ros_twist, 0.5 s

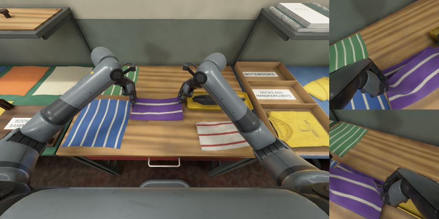R 505 -77 834, -46 40 -79, 87 1 -50, 0, tips 17 43 121, 24 54 124, 6 52 123, -14 42 56. L 505 149 836, -49 -21 -85, -87 0 50, 0, tips 16 -39 124, 24 -50 125, 6 -48 124, -14 -43 56. Base. Head 0 55. Camera 122 0 1305, 57 0 -82, 0 -100 0

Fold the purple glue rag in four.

right_twist: {linear: {x: 0.034, y: -0.001, z: -0.046}, angular: {x: -0.05, y: 0.08, z: 0.03}}
right_gripper: {position: 0.000}
right_thumb: {thumb_x: 0.000, thumb_y: 0.000, thumb_z: 0.000}
right_index: {index_x: 0.000, index_y: 0.000, index_z: 0.000}
right_middle: {middle_x: 0.000, middle_y: 0.000, middle_z: 0.000}
right_ring: {ring_x: 0.000, ring_y: 0.000, ring_z: 0.000}
left_twist: {linear: {x: 0.035, y: 0.000, z: -0.051}, angular: {x: 0.00, y: 0.09, z: 0.01}}
left_gripper: {position: 0.000}
left_thumb: {thumb_x: 0.000, thumb_y: 0.000, thumb_z: 0.000}
left_index: {index_x: 0.000, index_y: 0.000, index_z: 0.000}
left_middle: {middle_x: 0.000, middle_y: 0.000, middle_z: 0.000}
left_ring: {ring_x: 0.000, ring_y: 0.000, ring_z: 0.000}
cmd_vel: {linear: {x: 0.000, y: 0.000}, angular: {z: 0.000}}
head: {pan: 0.00, tilt: 0.00}
